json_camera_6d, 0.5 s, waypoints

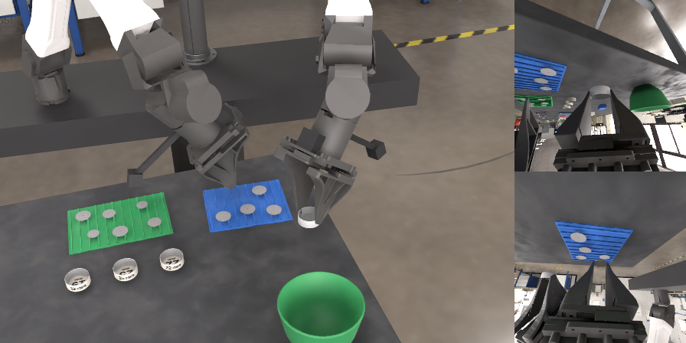R -49 13 1037, 66 50 57, -22 -59 78, 21. L 81 61 950, -41 91 10, 71 39 -59, 34. Camera 675, -4 -80 -59
{"right": {"position": [-0.049, 0.013, 1.037], "rotation": [-0.722, 0.634, 0.278, -0.221, -0.592, 0.775], "gripper": 0.021}, "left": {"position": [0.081, 0.061, 0.950], "rotation": [0.576, 0.173, 0.799, 0.706, 0.386, -0.593], "gripper": 0.034}}

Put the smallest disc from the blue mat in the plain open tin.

{"right": {"position": [-0.028, -0.004, 1.001], "rotation": [-0.451, 0.789, 0.416, -0.314, -0.577, 0.754], "gripper": 0.019}, "left": {"position": [0.054, 0.018, 0.975], "rotation": [0.695, 0.254, 0.673, 0.502, 0.498, -0.707], "gripper": 0.032}}
